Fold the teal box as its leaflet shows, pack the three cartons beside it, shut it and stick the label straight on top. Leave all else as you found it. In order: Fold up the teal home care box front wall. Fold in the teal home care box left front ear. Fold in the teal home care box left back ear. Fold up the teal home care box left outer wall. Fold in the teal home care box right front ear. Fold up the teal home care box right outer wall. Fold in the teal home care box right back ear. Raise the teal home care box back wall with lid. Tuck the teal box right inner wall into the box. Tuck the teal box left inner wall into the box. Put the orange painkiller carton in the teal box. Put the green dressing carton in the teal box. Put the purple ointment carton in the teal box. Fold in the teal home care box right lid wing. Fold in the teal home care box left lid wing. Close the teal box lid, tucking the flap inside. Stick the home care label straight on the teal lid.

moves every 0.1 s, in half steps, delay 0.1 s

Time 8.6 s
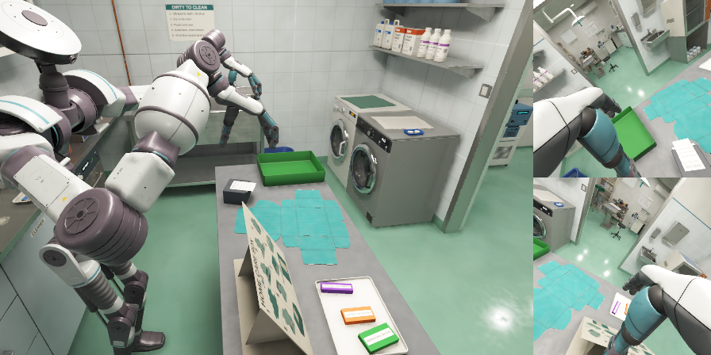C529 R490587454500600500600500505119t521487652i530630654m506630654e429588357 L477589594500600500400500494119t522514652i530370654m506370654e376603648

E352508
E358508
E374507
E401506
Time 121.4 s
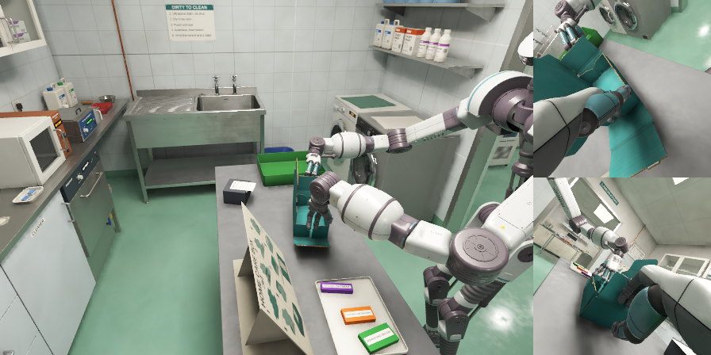C529 R558687560478576439478435427040t521528653i530588655m506588654e681656622 L549691475482594472496471404000t583382599i533400630m507395637e632634386

hold
hold
R495506493496498501500t500498500i500502500m500502500
R493506483490494503500m500501500
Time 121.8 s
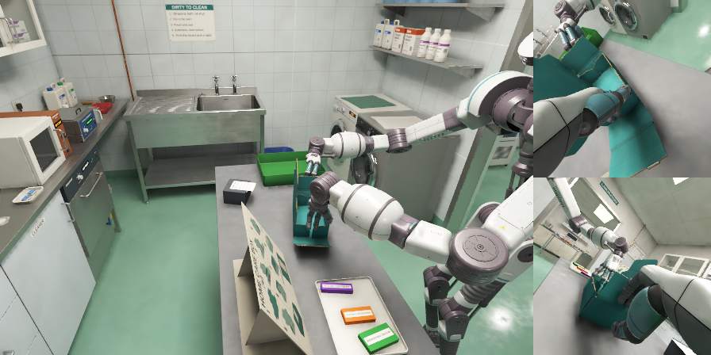C529 R557686559478575438479434428040t521528653i530588655m506589654e680657622 L549691475482594472496471404000t583382599i533400630m507395637e632634386

R492508471486492504500t500495500i500506499m500504500e482514474
R489508465484490504500t500499500i500503499m500501500
R489512467484490504500t500496500i500507500m500504500
R489512467484490502500t500499500i500504500m500501500
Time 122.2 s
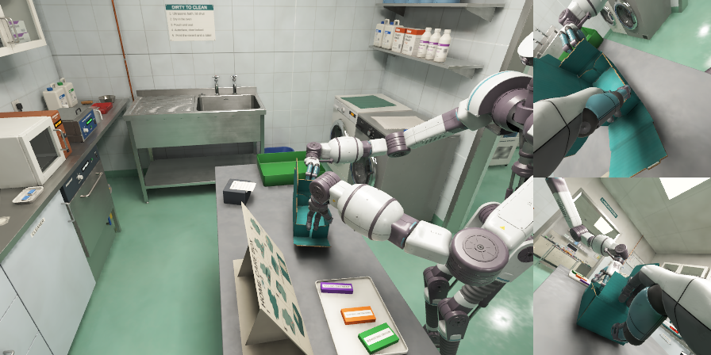C529 R556687552480567428487426434047t521525653i530591654m506592655e675660614 L549691475482594472496471404000t583382599i533400630m507395637e632634386

R489512465490490501500t500495500i500508501m500505500
R488512459498488500500t500499500i500506501m500501500 Li501497500
R488512457518490495500t500497500i500507501m500502500
R489514455537494493500t500499500i500504500e478468517
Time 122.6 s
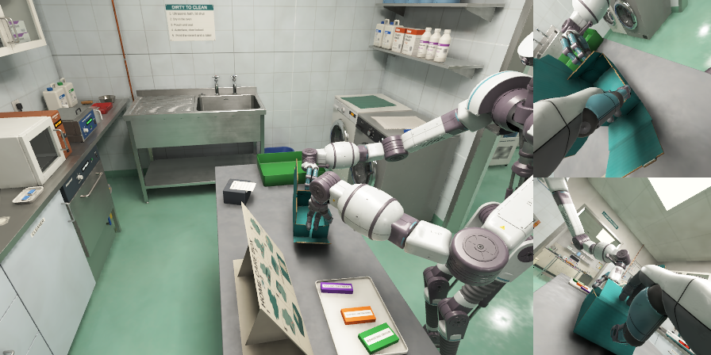C529 R555689545486567427492426434054t521522653i530597655m506594654e669660609 L549691475481594472496471404000t583382599i533398629m507395637e632634386

R493514463549498491500i500502500e483456535 Li501499501
R494518473553500490500i500497500e481452535 Lm499497503
R493520479555502492500i500496500e474448528 Li501501502
R490520483555502492500i500496500
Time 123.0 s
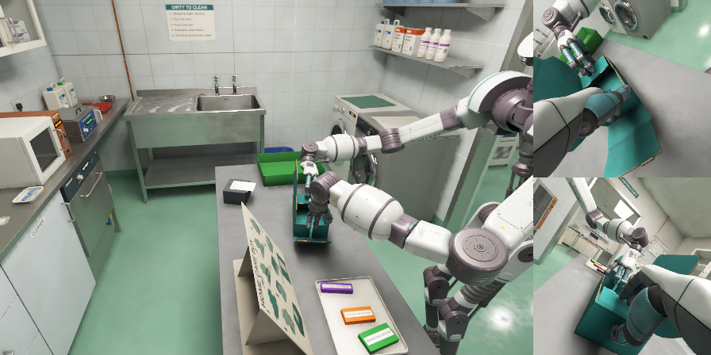C529 R554693539491590458488457411055t521521653i530597655m506595654e664650615 L549691475481594472496471404000t583382599i533397629m507395638e632634386

R486522486549502493500t501503500i500499500m500499500 Lm499497502
R482530490544502494500t501502500i500499500m500501500 Li501502501
R482536499530500496500t501500500m500500501
R482538505514500498500t500505500i500496500m500498500
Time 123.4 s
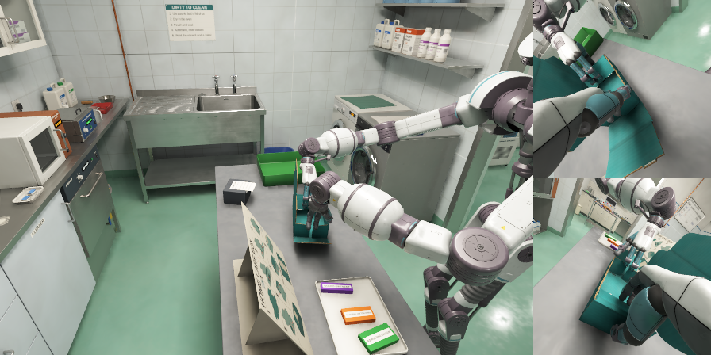C529 R552698539495599488487487402053t521522653i530595655m506596654e656642614 L549691475481594472496471404000t583382599i533398630m507395638e632634386

R489536508506500497500 Li502502501m499497501
R493526507t500506499i500496499m500497499
R495520507t500505499i500496499m500496499 Li502502500
R497520507 Lm499498501
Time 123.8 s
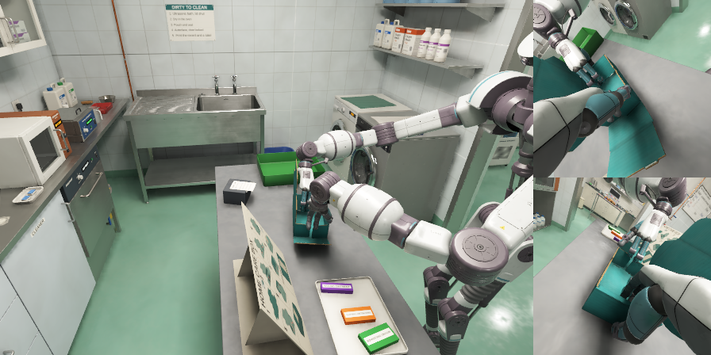C529 R551704541496599490486489401044t522528653i530591654m506593654e656643612 L549691475482594472496471404000t583382599i533399630m507394638e632634386

R499514506i500498500m500497500
R497508505t500502500i500498500
R497506505t500502500i500497500m500498500 Li501501501m499499502
R497506505t500502500m500498500
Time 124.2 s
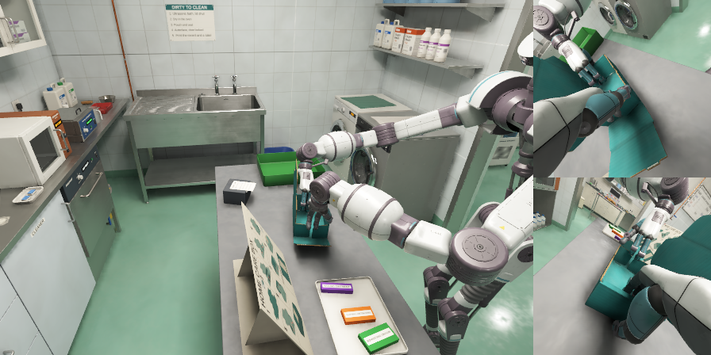C529 R551705542496599490486489401039t522531652i530589654m506591654e656644612 L549691475482594472496471404000t583382599i533400629m507394637e632634386

R497506507t500503500i500497500m500497500
R497506507t500503500i500496500m500497500 Li501500501
R497506508t500504500i500495500m500496500
R497506508t500505499i500495499m500496499
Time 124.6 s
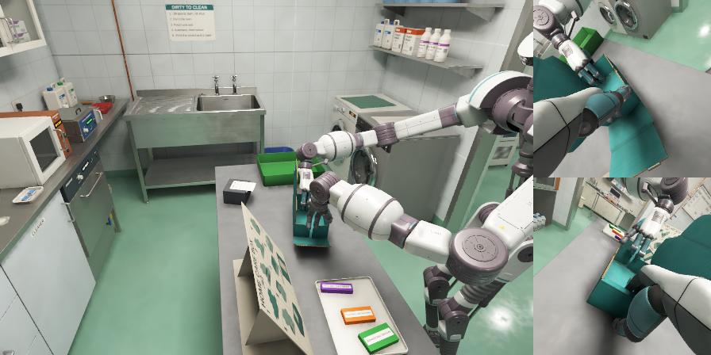C529 R551705543496599490486490401031t522536652i530586654m506588654e657644612 L549691475482594472496471404000t583382599i533400630m507396638e632634386

R497504507t500505499i500494499m500495499
R499504506t500506499i500494499m500495499 Lm499497502
R499504506t500505499i500494499 Li500499501
R497504507t500505499i500494499m500496500
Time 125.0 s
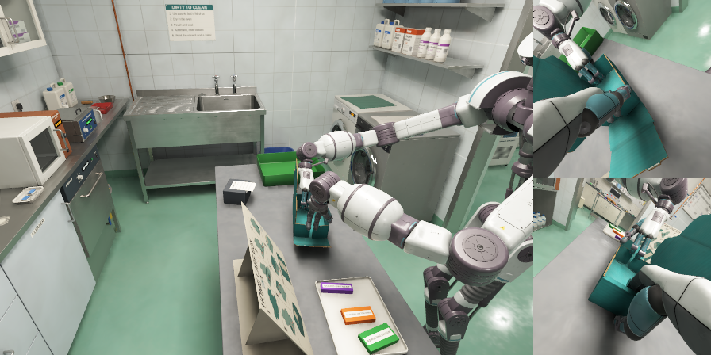C529 R552705544496599490486489401020t522542651i530581653m506583653e657644613 L549691475482594472496471404000t583382599i533400630m507396638e632634386

Rt500505499i500493499m500496500 Lm499496502
Rt500506499i500493499m500495500
Rt501506499i500492499m500495499
Rt501507498i500491498m500494498 Li501499501
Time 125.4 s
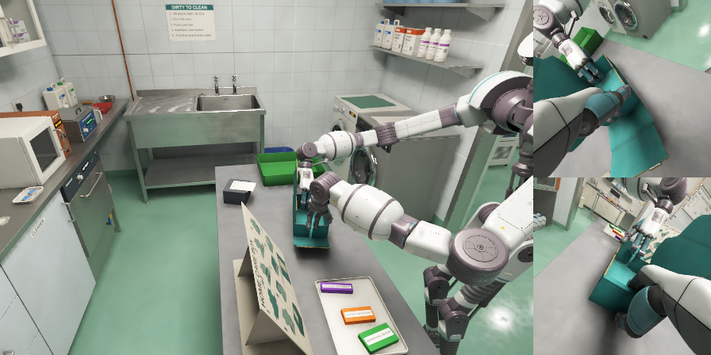C529 R552705544496599490486489401013t522547650i530578653m506581654e657644613 L549691475481594472496471404000t583382599i533400630m507395637e632634386

R496514503t501507498i500491498m500494499
R496522503t501509497i500491497m500494498
R498520500t501509497i500491497m500495499 Lm500497501
R498520502t501511497i500491498
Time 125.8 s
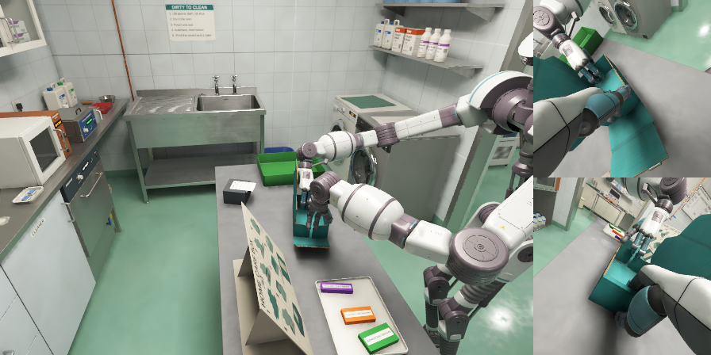C529 R551706544496599489486489402007t523548650i530575653m506576653e657644612 L549691475481594472496470405000t583382599i533399630m507395638e632634386

Rt501512496
Rt501512496i499490498m501496499
Rt501514495i499489496m501494498
Rt501515494i499488496 Lm500498502
Rt502516494i500487496m500494498 L497522494
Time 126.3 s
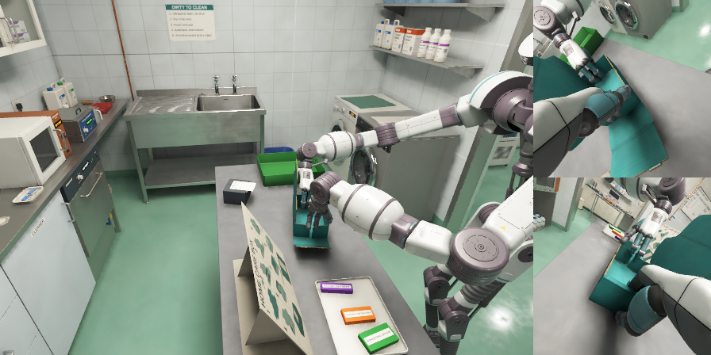C529 R552706545496599489486488402005t522549650i529573653m506575653e657644612 L549691475482594472497471404000t583382599i533399630m507394637e632634386

Rt502517494m500494498 L498506498
Ri500487496m500493498 L496486501
L496464503i501500501
L499448508496500501500i500501500m500501499
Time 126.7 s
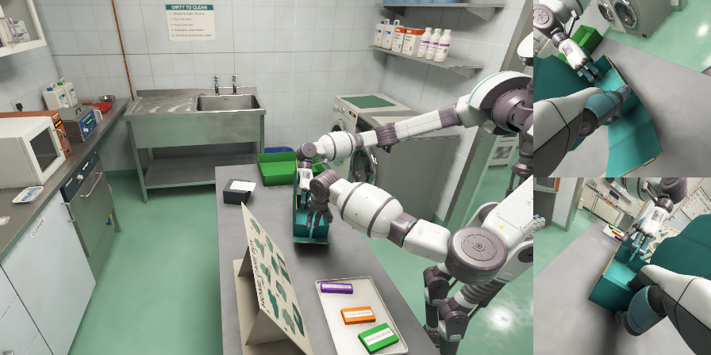C529 R551706545496599489486488402004t523549651i530573653m506575654e657644613 L549689474482593469497468405000t583382599i534399631m507393639e631634386

L511452535510502499500m500502499
L523468563524502497500i499500499m500502499e501504506
L535476588532502495500m500501499
L539478601538502495500
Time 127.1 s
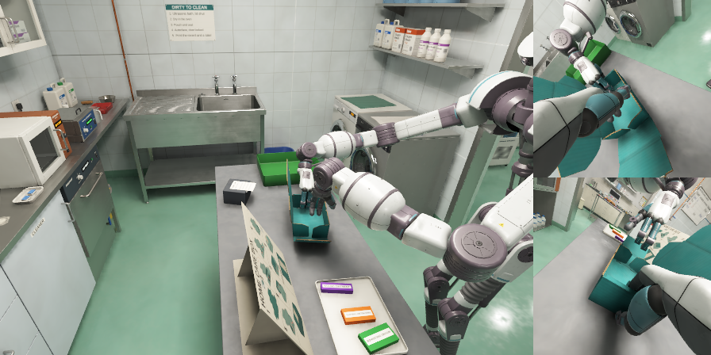C529 R551706545496599489487489402004t523549651i530573653m506575654e657644613 L554678487483597483495482402000t583382599i533399630m507395638e630633387

L541484603542504494500
L538486596540504494500
L527490575530502496500
L518496552522502497500
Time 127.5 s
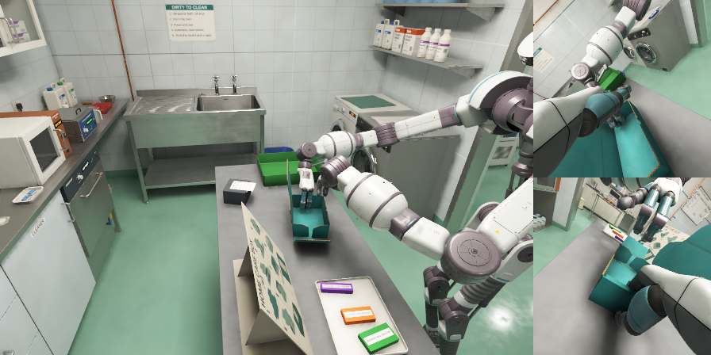C529 R551706545496599489487489402004t523549651i530573653m506575654e657644613 L563674509486599510493509401000t583382599i533399630m507395637e633642392

L508500527
hold
hold
hold
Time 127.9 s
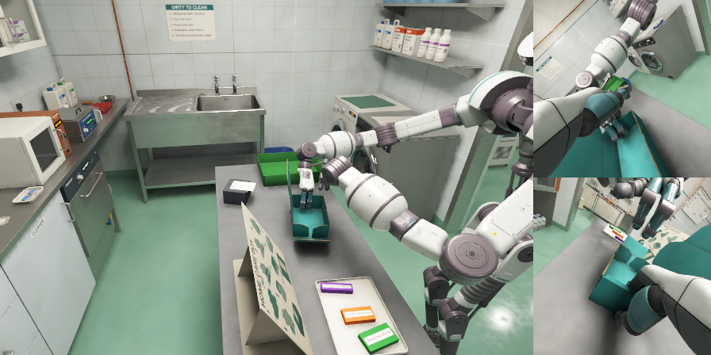C529 R551706545496599489487489402004t523549651i530573653m506575654e657644613 L564673512487598515492514401000t583382599i533399630m507395637e634643393

hold
hold
L498504500
L500504500
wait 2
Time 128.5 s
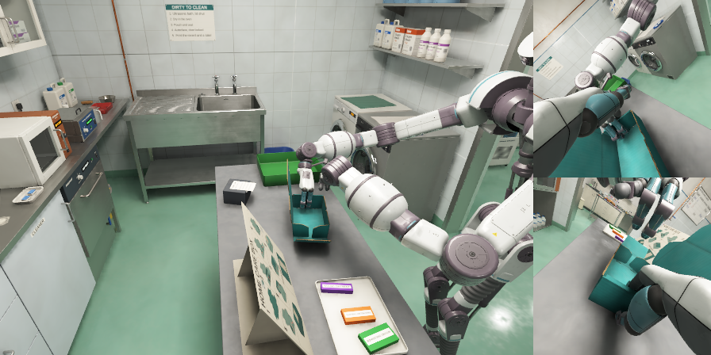C529 R551706545496599489487488402004t523549651i530573653m506575654e657644613 L564673512487598515492514401000t583382599i533399630m507395637e634643393

hold
Lt503503502i500500503
Lt514526517i499494514m500497504
Lt508564540i498482522m500489510
Lt474597552i497478520m499481515
Lt431606538i498479509m499481512
